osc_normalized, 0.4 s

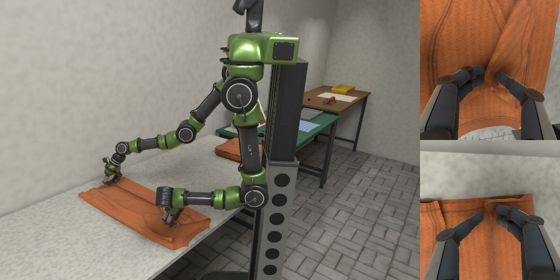R 720 -254 825, 23 -35 -91, -56 -81 17, 22, tips 0 -20 146, 12 19 147, -12 19 146. L 331 71 831, 14 -32 -94, -59 -79 18, 22, tips 0 21 145, 12 -19 146, -12 -19 147. Base. Camera 153 1216 1670, 2 -93 -36, -100 -4 3

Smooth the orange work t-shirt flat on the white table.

[0.060, 0.086, 0.012, 0.000, 0.000, 0.000, 0.53, 0.000, 0.000, 0.000, 0.000, 0.007, 0.000, 0.000, 0.000, 0.000, 0.039, 0.056, 0.031, 0.000, 0.000, 0.000, 0.53, 0.000, 0.007, 0.000, 0.000, -0.008, 0.000, 0.000, 0.000, 0.000, 0.000, 0.000, 0.000]
